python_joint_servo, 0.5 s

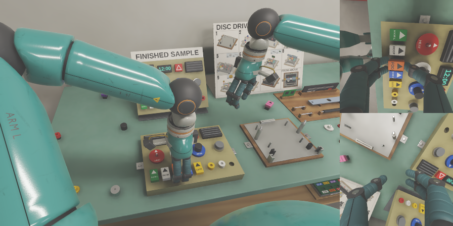R joints 124 68 -72 100 104 -98 -59, 521 -175 927, 0 0 -100, -50 86 0, 40, tips 0 -29 145, 12 28 146, -12 28 146. L joints 148 57 -103 130 -69 67 94, 353 70 856, -3 2 -100, 100 -1 -3, 29, tips 0 23 145, 12 -23 147, -12 -23 146. Torso joints 336. Base. Camera 69 153 1319, 73 -16 -67, -20 -98 1
right.servo_j([2.156, 1.189, -1.252, 1.740, 1.817, -1.711, -1.035])
right.gripper.move(0.040)
right.move_thumb(0.000, -0.029, 0.145)
right.move_index(0.012, 0.028, 0.146)
right.move_middle(-0.012, 0.028, 0.146)
left.servo_j([2.583, 0.996, -1.797, 2.270, -1.201, 1.171, 1.639])
left.gripper.move(0.029)
left.move_thumb(0.000, 0.023, 0.145)
left.move_index(0.012, -0.023, 0.147)
left.move_middle(-0.012, -0.023, 0.146)
torso.move(0.336)
base.move(0.000, 0.000, 0.000)

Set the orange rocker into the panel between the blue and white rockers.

left.servo_j([2.569, 0.987, -1.806, 2.272, -1.224, 1.158, 1.650])
left.gripper.move(0.027)
